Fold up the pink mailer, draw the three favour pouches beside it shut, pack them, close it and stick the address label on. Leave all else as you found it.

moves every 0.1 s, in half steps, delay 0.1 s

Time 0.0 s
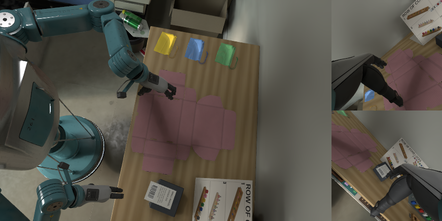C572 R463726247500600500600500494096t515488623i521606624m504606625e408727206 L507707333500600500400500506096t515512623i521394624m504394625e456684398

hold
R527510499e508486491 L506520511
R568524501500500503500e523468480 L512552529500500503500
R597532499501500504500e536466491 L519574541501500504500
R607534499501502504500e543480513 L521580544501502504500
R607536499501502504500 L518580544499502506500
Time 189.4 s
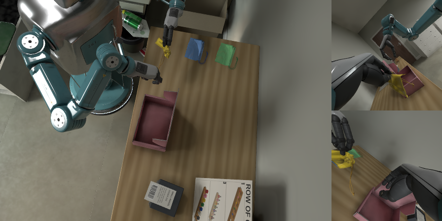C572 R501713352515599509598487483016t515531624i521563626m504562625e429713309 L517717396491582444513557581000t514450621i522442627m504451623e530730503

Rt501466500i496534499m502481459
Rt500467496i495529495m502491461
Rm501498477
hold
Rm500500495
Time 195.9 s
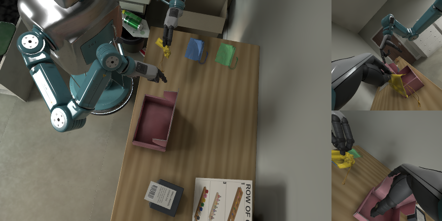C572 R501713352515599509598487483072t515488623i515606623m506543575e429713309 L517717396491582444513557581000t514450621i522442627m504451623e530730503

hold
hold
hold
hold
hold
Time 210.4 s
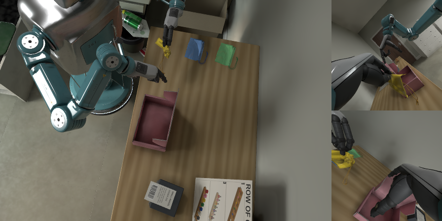C572 R501713352515599509598487483072t515488623i515606623m506543575e429713309 L517717396491582444513557581000t514450621i522442627m504451623e530730503

Ri505500500m498538546
Ri504500501m499559537
Rm500544518
Rm500525501
Rm500512499
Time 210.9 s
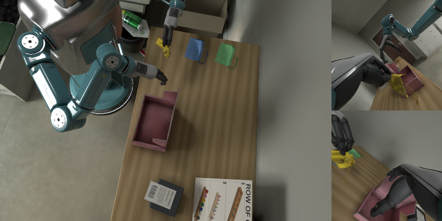C572 R501713352515599509598487483096t515488623i521606624m504597626e429713309 L517717396491582444513557581000t514450621i522442627m504451623e530730503

Rm500508500
hold
hold
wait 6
R461500482504500495500t500509502i500497501m500496500 L512494466500484500500
R424498463506500491500t500514502i500491501m500491500 L521486431499468498500
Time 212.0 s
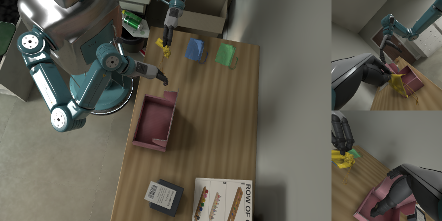C572 R501713352515598509598486484096t515488623i521605624m504607625e429713309 L517717396491582444512557581000t514450621i522442627m504451623e530730503

R404498450507500490500t500516501i500488501m500488500 L514480409497460500500
R405498452507500490500t500512500i500488500m500488500 L501480406497460500500i497529486
R406498456507498490500t500510500i500490500m500488500 L485480408497460500500
R405498454507498490500t500512500i500489500m500488500 L466480410496458498500
R402498451507500490500t500514500i500489500m500488500 L446480423496458498500
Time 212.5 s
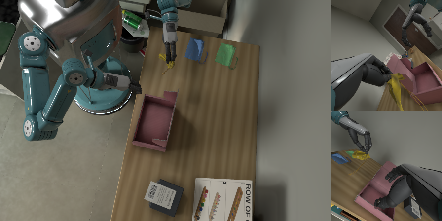C572 R477713340525596515596477483065t515508625i521588626m504589625e403720301 L519713373511581443484558580000t515450621i523443627m504452623e538733474

R406498453508500491500t500512500i500489500m500488500 L436480439496460498500
R418498459507500492500t500509500i500489500m500488500e351492526 L439482463499468498500
R431500465505500494500t501502499i500497499m500498499e368484535 L450488480499476498500
R438498472505498494500t501514497i500490498m500495499e407506536 L459492489499480498500
R438498472505498494500t500499500i500499500m500499500e460556533 L472496483500486500500
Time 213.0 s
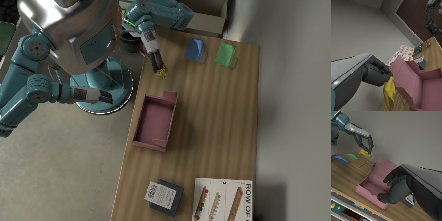C572 R456712329533592520594470481036t515523624i521573625m504574625e365720305 L505709361528580447463560571000t514448620i523446626m504451623e534727438

R435498464505500494500t501510498i500491499m500494499e495588529 L483500475
R430500461507500492500t500495501i500501500m500498500 L493500468
R421500459507500492500t500505500i500497500m500498500 L496504455500502500500t505479488e499482488
R410500455507500492500t499494501i500503501m500500501 L501502442500504500500e501478492
R405500454507500492500 L503504438500506500500e496488488
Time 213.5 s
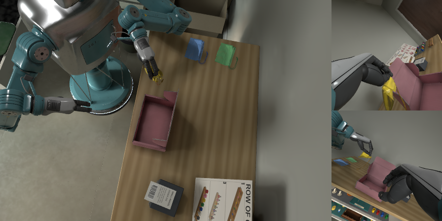C572 R438711320541588525591464480025t516529624i521568625m504570625e361739314 L502709352530580448460560569000t514448620i523446626m504451623e531724429

R416502459507500492500e494534525 L501504436500508500500
R451502475e491514514 L503504435500508500500
Re494502505 L504504436500508500500
L506504438500508500500i497520489
R502502499 L503506435498510501500i497519490
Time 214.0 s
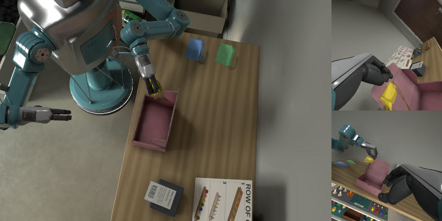C572 R424711313545585528589460478031t515524624i521570625m504570625e359746319 L503710336526581447464559572000t514446619i522452624m503450623e528721424

L500506434498508501500
L501504452500506500500m502509495
hold
hold
hold
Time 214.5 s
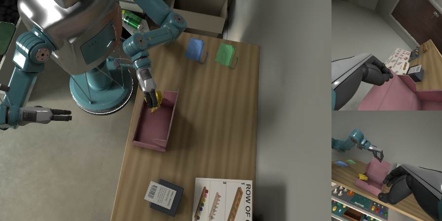C572 R424711313544585528589461478031t515524624i521570625m504570625e359746319 L503711324524581446468559574000t515446619i522452624m506450624e525721419

L500500500500500500500t502487491i498515493m498507497
Lt501494495i499510496m498504499
Lt500501499i501505499m498501501
Lt500509502i502499501m500498502
Lt499510502i499496501m500497502
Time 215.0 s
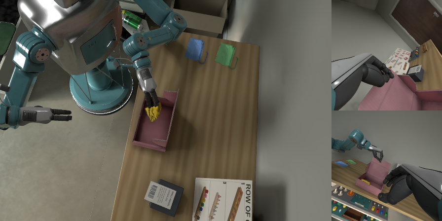C572 R424711313544585528589461478031t515524624i521570625m504570625e359746319 L503710324524581446468559574000t514448619i524452625m503451624e525721419

L501500494t499508502i500498501
R501500502 L500502487499502498500t498507502
L501502469497504500500t498507502i501498501
R501500502 L502508453500506500500i501498501
L505532461503504500500
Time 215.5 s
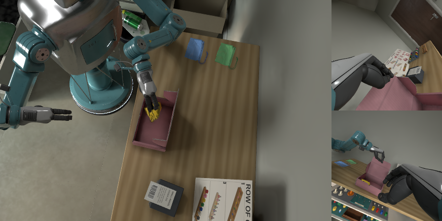C572 R424711313544585528589461478031t515524624i521570625m504570625e359746319 L503711320523580445469560574000t514451618i524450626m503452624e524721418

L507558480504502502500t497507502i501498501
L511574494505500504500t497507501
L512576499507500502500e502534516
L509578498507500502500e502530516
L509576498507500502500
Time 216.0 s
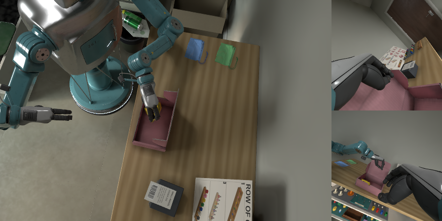C572 R424711313544585528589461478031t515524624i521570625m504570625e359746319 L505727316521583449469555578000t514453618i525450626m503452624e522727418

L508574497505500504500t497506502i501497501
L506570498505500504500
L506568498504500502500m500498501
L506566498506500501500t498498499i499503499m500501499
L504566499t502484494i497513495m501506497
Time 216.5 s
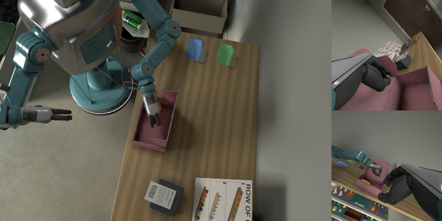C572 R424711313544585528589461478031t515524624i521570625m504570625e359746319 L507746315519586453468551580000t512458619i525447626m503449626e521736422

L504564499504500502500t504473486i496520490m501510494e494520509
L504564499504500502500t503476487i496515492
L506560498504500502500t501486493i500507497m502508496
L504540499t502494497i504501500m503507497
L500516500t501502500i504496502m503505498
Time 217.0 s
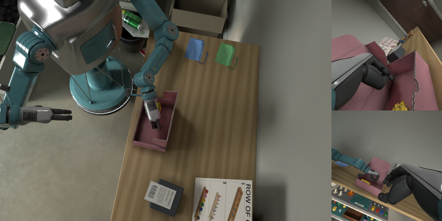C572 R424711313544585528589461478031t515524624i521570625m504570625e359746319 L508762315517588456467547582000t511449617i522457623m501447626e518742424

Lt498509502i500491503m502502499
Li500492503
Lm501503499
Lt500502501m500501500
Lt500507502i501493502m500494500
Lt499516502i500487501m500493499
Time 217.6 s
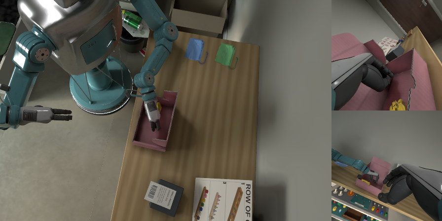C572 R424711313544585528589461478031t515524624i521570625m504570625e359746319 L508763315517588456467547582000t511457619i524448626m504449626e518743424

Lt500517502i499484501m500487499
Lt501512502i499487500m500488500
Lt502505502i498495499
hold
Lt502500501i499501499
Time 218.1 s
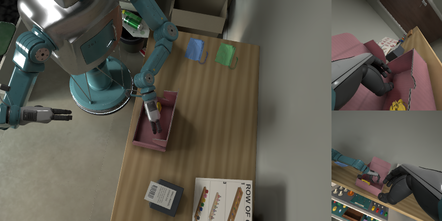C572 R424711313544585528589461478031t515524624i521570625m504570625e359746319 L508763315517588456467547582027t512475622i523431627m503434625e518743424

L494482505t502502501i499497499m501497500
L481444515497498500500
L471412525496496498500e511474492
L469402531495494496500e512470489
L470410543495492496500e512474493
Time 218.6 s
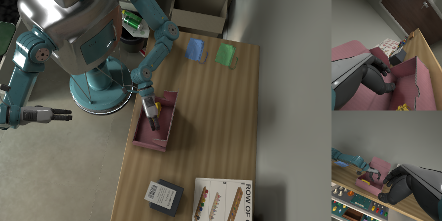C572 R424711313544585528589461478031t515524624i521570625m504570625e360746319 L505753318518587455467549581032t514477623i521430626m504430625e519740424

L474426565496490498500t501499501i500501500e514484505
L480438583496488498500e517492515
L485448592496488498500e518494517
L487454595496488498500e518494517
L490456596499488498500e517492515
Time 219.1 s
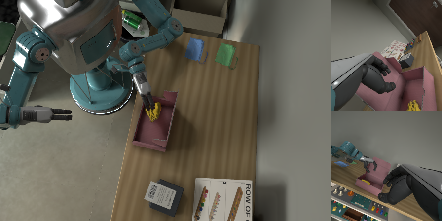C572 R424711313544585528589460478031t515524624i521570625m504570625e359746319 L498734335525584452461554575031t515476624i521430626m504430625e523736426

L498460597502492499500e519488521
L514472595507500500500e529490538
L537486585513510500500e540494565
L563500566520518503500e548496592
L570508549520522503500
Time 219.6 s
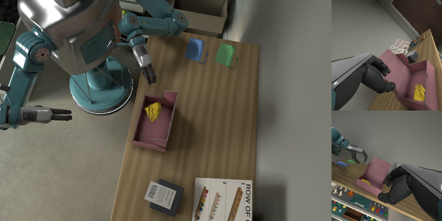C572 R424711313544585528589460478031t515524624i521570625m504570625e360746319 L500725359526585455460552576031t515476624i521430626m504430625e530735435

L562510541517520502500
L549508541512516503500
L540506542512514503500
L538506546512514503500
L535506549511514502500
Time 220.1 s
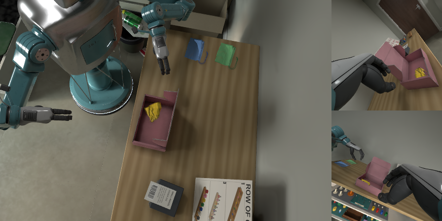C572 R424711313545585528589460478031t515524624i521570625m504570625e360746319 L515727372517592464473540588031t515476624i521430626m504430625e538733458

L530506553511514502500
L525508556511514502500
L528508567512516503500
L533512586518522504500
L541514597524526505500
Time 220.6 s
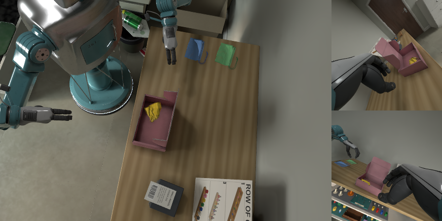C572 R424711313544585528589460478031t515524624i521570625m504570625e360746319 L522729387511595472485530594031t515476624i521430626m504430625e539730479

L553514593524528505500
L563514586522528506500
L567516582522528506500
L568526576522526503500
L570540562520522503500
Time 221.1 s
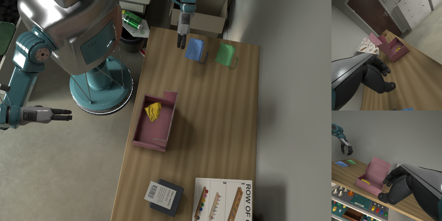C572 R424711313545585528589460478031t515524624i521570625m504570625e360746319 L536733411502599489508511599031t515476624i521430626m504430625e533721503

L573558543514516502500
L570574519508510501500
L565584503
L564586494
L541556494502500499500
